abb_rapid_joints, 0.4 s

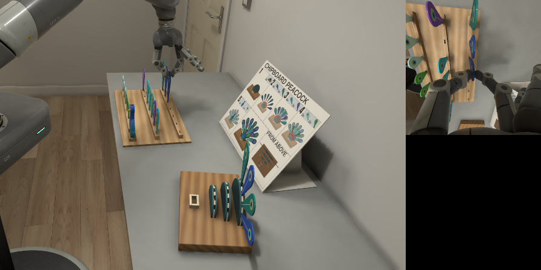R joints -66 54 11 58 -37 77 28, 322 691 159, 11 5 -99, 88 47 12, 0, tips 0 -13 177, 30 124 157, 0 10 179, -30 121 160. Torso joints 752. Base. Camera 672 -567 694, -12 84 -53, 97 21 11
MoveAbsJ [-65.5,53.7,11.4,57.6,-37.3,77.0,28.3], vmax, fine, tool0;
g_MoveTo 0.0;
Set_thumb [0.0,-13.0,176.7];
Set_index [30.3,124.3,157.1];
Set_middle [0.0,10.4,179.2];
Set_ring [-30.3,120.8,160.5];
Set_torso [752.0];
Set_base [0.0,0.0,0.0];

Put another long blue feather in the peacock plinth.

MoveAbsJ [-64.5,50.6,11.3,58.3,-37.5,79.8,25.9], vmax, fine, tool0;
Set_thumb [0.0,-3.6,171.7];
Set_index [30.3,115.0,164.4];
Set_middle [0.0,-4.7,171.3];
Set_ring [-30.3,112.4,166.6];
